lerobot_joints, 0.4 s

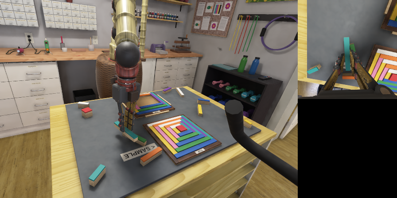R joints 9 42 26 61 0 51 -34, 752 -114 947, 1 0 -100, -42 91 -1, 18. Torso joints 309. Base. Camera 1253 -233 1322, -83 34 -44, 34 94 9
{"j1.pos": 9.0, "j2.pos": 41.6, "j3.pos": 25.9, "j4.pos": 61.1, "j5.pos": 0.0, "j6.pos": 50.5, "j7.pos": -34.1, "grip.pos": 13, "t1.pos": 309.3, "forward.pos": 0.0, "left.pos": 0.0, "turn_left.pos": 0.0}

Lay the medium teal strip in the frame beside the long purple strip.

{"j1.pos": 4.2, "j2.pos": 27.8, "j3.pos": 32.6, "j4.pos": 76.1, "j5.pos": 0.1, "j6.pos": 43.2, "j7.pos": -25.4, "grip.pos": 9, "t1.pos": 309.2, "forward.pos": 0.0, "left.pos": 0.1, "turn_left.pos": 0.0}
